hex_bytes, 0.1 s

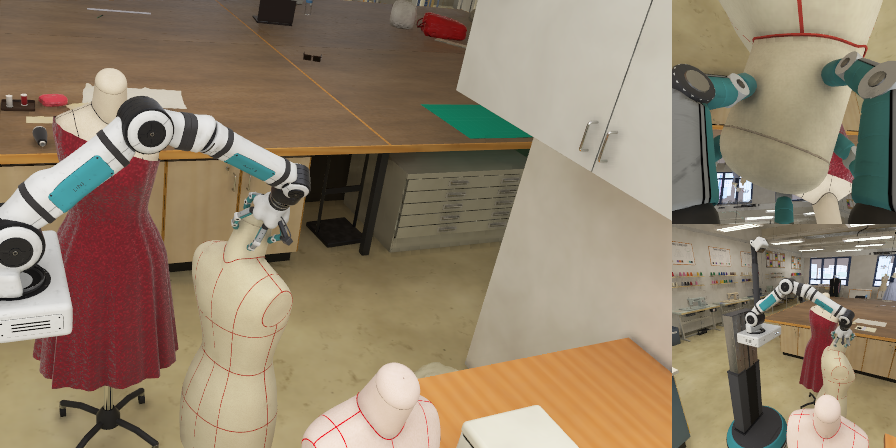R -78 911 1669, -35 82 45, -86 -47 19, 97, tips 0 -50 146, 58 -18 146, 31 44 147, -38 53 146, -60 -20 146. Camera 2149, 7 46 89, 99 -15 0

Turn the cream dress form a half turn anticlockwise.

7EF7FF8077DC83178D7B7800800800800800800800800800800800800800800800
